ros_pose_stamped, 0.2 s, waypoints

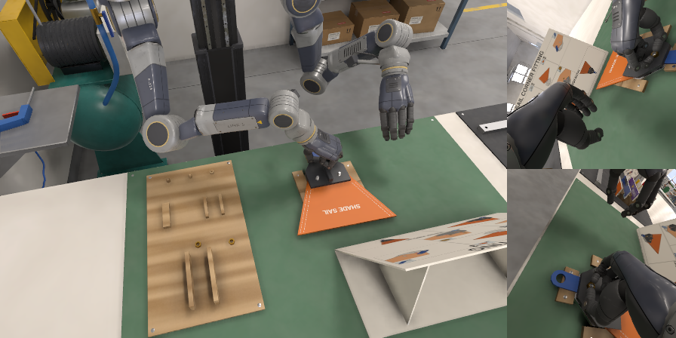R 397 203 11, -1 0 -100, 24 97 0, 0, tips 18 36 106, 18 60 108, 6 43 65, -10 40 58, -21 40 52. L 400 377 96, 33 18 -93, -83 52 -20, 30, tips 15 -24 125, 21 -69 126, 4 -69 125, -12 -70 122, -27 -72 109. Base. Camera 909 -79 699, -61 11 -78, 22 98 -3
right_pose: {position: {x: 0.3972, y: 0.2033, z: 0.0114}, orientation: {x: -0.121, y: -0.993, z: 0.002, w: 0.003}}
right_gripper: {position: 0.0004}
right_thumb: {thumb_x: 0.0181, thumb_y: 0.0361, thumb_z: 0.1061}
right_index: {index_x: 0.0181, index_y: 0.0599, index_z: 0.1076}
right_middle: {middle_x: 0.0064, middle_y: 0.0431, middle_z: 0.0646}
right_ring: {ring_x: -0.0097, ring_y: 0.0402, ring_z: 0.0577}
right_little: {little_x: -0.0212, little_y: 0.0404, little_z: 0.0522}
left_pose: {position: {x: 0.3997, y: 0.3771, z: 0.0960}, orientation: {x: -0.489, y: 0.851, z: -0.007, w: 0.193}}
left_gripper: {position: 0.0301}
left_thumb: {thumb_x: 0.0146, thumb_y: -0.0241, thumb_z: 0.1248}
left_index: {index_x: 0.0210, index_y: -0.0692, index_z: 0.1259}
left_middle: {middle_x: 0.0041, middle_y: -0.0694, middle_z: 0.1254}
left_ring: {ring_x: -0.0124, ring_y: -0.0699, ring_z: 0.1217}
left_little: {little_x: -0.0271, little_y: -0.0723, little_z: 0.1092}
base: {forward: 0.0000, left: 0.0000, turn_left: 0.000}

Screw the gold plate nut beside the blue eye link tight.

right_pose: {position: {x: 0.3972, y: 0.2048, z: 0.0112}, orientation: {x: -0.095, y: -0.995, z: 0.000, w: 0.003}}
right_gripper: {position: 0.0016}
right_thumb: {thumb_x: 0.0181, thumb_y: 0.0347, thumb_z: 0.1060}
right_index: {index_x: 0.0176, index_y: 0.0620, index_z: 0.1076}
right_middle: {middle_x: 0.0064, middle_y: 0.0432, middle_z: 0.0665}
right_ring: {ring_x: -0.0089, ring_y: 0.0400, ring_z: 0.0587}
right_little: {little_x: -0.0202, little_y: 0.0404, little_z: 0.0530}
left_pose: {position: {x: 0.3999, y: 0.3769, z: 0.0961}, orientation: {x: -0.489, y: 0.851, z: -0.006, w: 0.193}}
left_gripper: {position: 0.0298}
left_thumb: {thumb_x: 0.0148, thumb_y: -0.0240, thumb_z: 0.1248}
left_index: {index_x: 0.0210, index_y: -0.0690, index_z: 0.1258}
left_middle: {middle_x: 0.0041, middle_y: -0.0691, middle_z: 0.1256}
left_ring: {ring_x: -0.0125, ring_y: -0.0699, ring_z: 0.1217}
left_little: {little_x: -0.0271, little_y: -0.0722, little_z: 0.1092}
base: {forward: 0.0001, left: 0.0000, turn_left: 0.000}
